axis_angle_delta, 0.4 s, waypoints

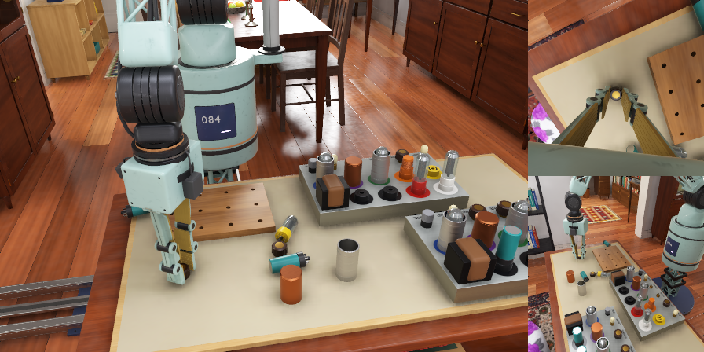R 790 -112 39, 1 0 -100, -86 51 -1, 29. Base. Camera 1453 -40 617, -85 12 -52, 16 99 -3

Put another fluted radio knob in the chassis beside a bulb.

position: -1.3 2.0 4.4; gripper: 1.8
base: 0.0 0.0 0.0
